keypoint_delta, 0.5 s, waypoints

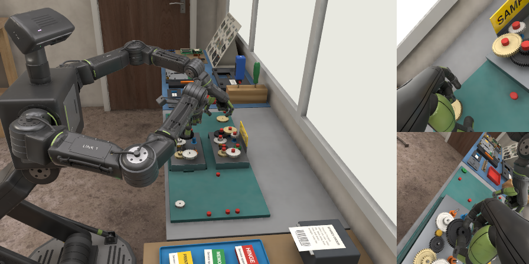R -30 618 1080, -1 100 0, -9 0 100, 6, tips 18 32 106, 18 61 108, 6 45 63, -10 42 56, -22 42 51. L 94 656 1302, -1 100 0, -100 -1 9, 36, tips 15 -12 112, 15 -82 114, 6 -44 74, -10 -40 66, -22 -39 59. Base. Camera 715, 1 49 87, 100 -2 0

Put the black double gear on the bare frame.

R480511564504501508498501495t499504498i501494498m500499500r500501499l500500500 L522530559503500506500499490t500500500i500500500m500500500r500500500l500500499 B500500500
